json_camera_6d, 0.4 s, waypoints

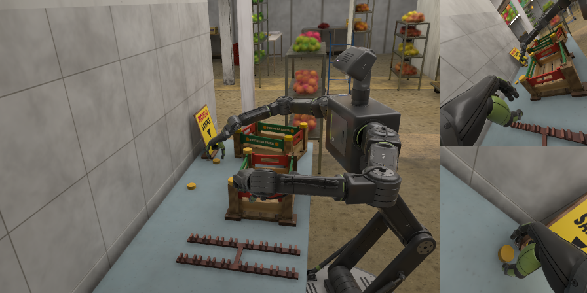R -23 54 1860, 3 92 39, -97 -7 25, 58, tips 15 10 124, 24 83 125, 6 84 125, -10 40 66, -21 39 59. L 94 153 1087, -4 69 72, 26 70 -66, 26, tips 15 -26 125, 24 -67 125, 6 -67 125, -10 -40 66, -21 -39 59. Base. Camera 804, -7 -92 -39
{"right": {"position": [-0.023, 0.054, 1.860], "rotation": [-0.256, 0.384, -0.887, -0.966, -0.074, 0.247], "gripper": 0.058, "thumb": [0.015, 0.010, 0.124], "index": [0.024, 0.083, 0.125], "middle": [0.006, 0.084, 0.125], "ring": [-0.010, 0.040, 0.066], "little": [-0.021, 0.039, 0.059]}, "left": {"position": [0.094, 0.153, 1.087], "rotation": [0.964, -0.165, 0.206, 0.262, 0.701, -0.663], "gripper": 0.026, "thumb": [0.015, -0.026, 0.125], "index": [0.024, -0.067, 0.125], "middle": [0.006, -0.067, 0.125], "ring": [-0.010, -0.040, 0.066], "little": [-0.021, -0.039, 0.059]}, "base": [0.000, 0.000, 0.000]}

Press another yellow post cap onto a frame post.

{"right": {"position": [-0.022, 0.057, 1.860], "rotation": [-0.260, 0.383, -0.886, -0.965, -0.078, 0.250], "gripper": 0.057, "thumb": [0.015, 0.013, 0.124], "index": [0.024, 0.081, 0.125], "middle": [0.006, 0.081, 0.125], "ring": [-0.010, 0.040, 0.065], "little": [-0.021, 0.039, 0.059]}, "left": {"position": [0.094, 0.153, 1.087], "rotation": [0.964, -0.165, 0.206, 0.262, 0.701, -0.663], "gripper": 0.026, "thumb": [0.015, -0.026, 0.125], "index": [0.024, -0.067, 0.125], "middle": [0.006, -0.068, 0.125], "ring": [-0.010, -0.040, 0.066], "little": [-0.021, -0.039, 0.059]}, "base": [0.000, 0.000, 0.000]}
